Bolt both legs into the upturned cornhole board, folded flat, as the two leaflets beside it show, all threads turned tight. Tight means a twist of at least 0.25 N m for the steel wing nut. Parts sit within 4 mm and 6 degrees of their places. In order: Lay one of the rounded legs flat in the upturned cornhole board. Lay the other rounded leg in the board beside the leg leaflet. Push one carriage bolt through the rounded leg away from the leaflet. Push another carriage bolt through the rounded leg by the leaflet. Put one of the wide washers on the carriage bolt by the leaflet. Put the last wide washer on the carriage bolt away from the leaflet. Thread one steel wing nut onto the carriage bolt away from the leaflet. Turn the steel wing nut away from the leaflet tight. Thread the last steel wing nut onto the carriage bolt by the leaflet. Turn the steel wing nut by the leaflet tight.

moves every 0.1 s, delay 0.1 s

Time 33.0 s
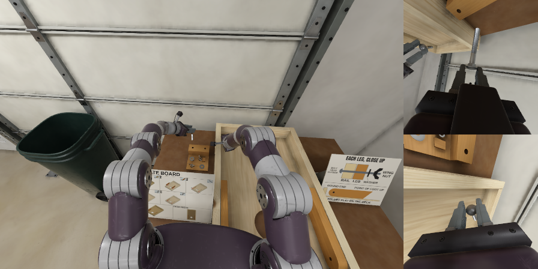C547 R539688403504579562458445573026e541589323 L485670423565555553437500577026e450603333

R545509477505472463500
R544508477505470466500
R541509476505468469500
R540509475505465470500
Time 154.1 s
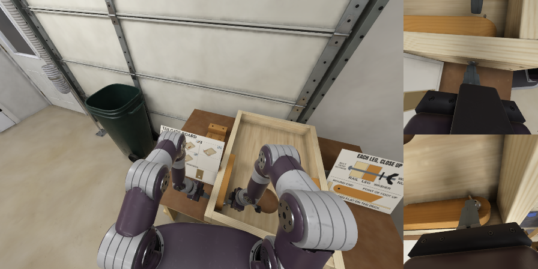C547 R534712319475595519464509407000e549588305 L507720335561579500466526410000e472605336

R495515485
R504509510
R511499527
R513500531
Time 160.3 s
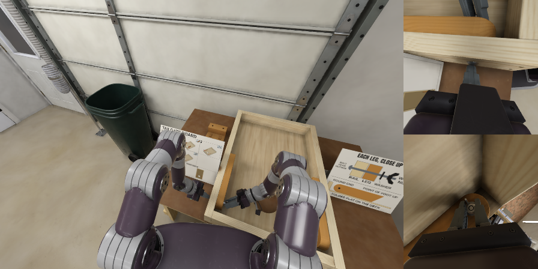C547 R531720323417555487471439426021e577620322 L507719335561579500466526410000e471604336

R498499499484500506500
R498499498485500506500
R498499499489500505500
R498499499492500503500
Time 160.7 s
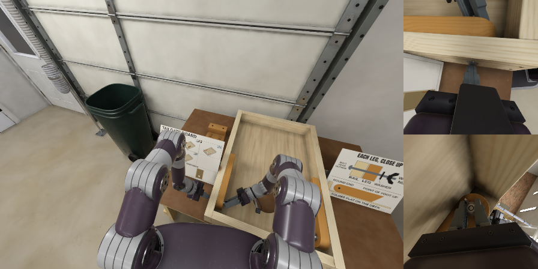C547 R531719322414546477476425439021e577626323 L507719335561579500466526410000e471604336

R498499499493500503500
R498499499493500503500
R498499498492500503500
R500499499500500500500 L500499499500500500500
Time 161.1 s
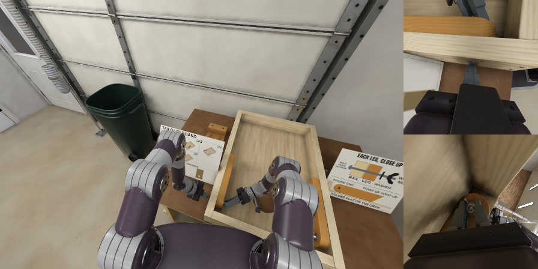C547 R531719322413541474478419445021e576628323 L507719335561579500466526410000e471604336

hold
hold
hold
hold
R500499499496500502500
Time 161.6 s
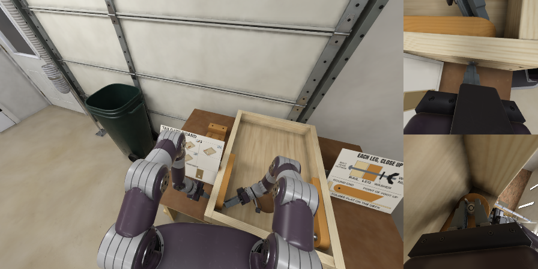C547 R531719322413543475477421443021e577627323 L506719335561579500466526410000e471604336

R500499499493500503500
R500499499491500504500
R500499499490500504500
hold
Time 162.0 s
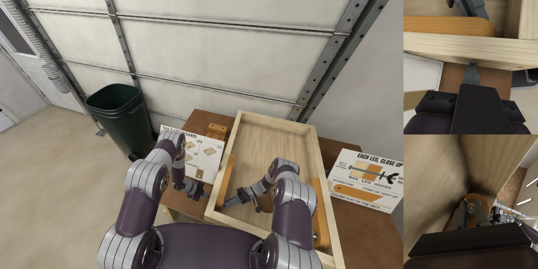C547 R531719322412538472480416449021e577630323 L507719335561579500466526410000e471604336

L500500500
hold
hold
R499500499499500500510 L494495500
R499500499501500500500 L488490501
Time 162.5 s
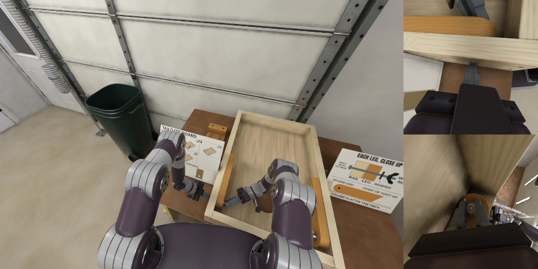C547 R531719322412538472480416450023e576631323 L505718335561579500466526410000e470604337

R498500499501499500500 L484481502
L481471501500500500516
L480465499
R501499498 L482462498500500500537
